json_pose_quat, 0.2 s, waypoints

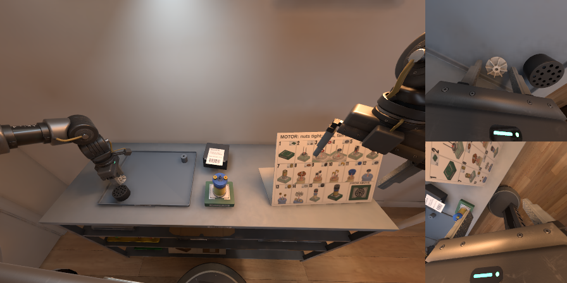R 359 -267 340, 0 0 -100, -63 -77 0, 110. L 454 478 18, 0 0 -100, -91 -42 0, 60. Base. Camera 133 9 588, 73 8 -67, 11 -99 0
{"right": {"position": [0.359, -0.267, 0.340], "rotation": [0.000, -0.941, 0.337, 0.000], "gripper": 0.110}, "left": {"position": [0.454, 0.478, 0.018], "rotation": [0.000, 0.842, -0.539, -0.002], "gripper": 0.060}, "base": [0.000, 0.000, 0.000]}

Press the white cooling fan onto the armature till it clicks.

{"left": {"gripper": 0.020}}
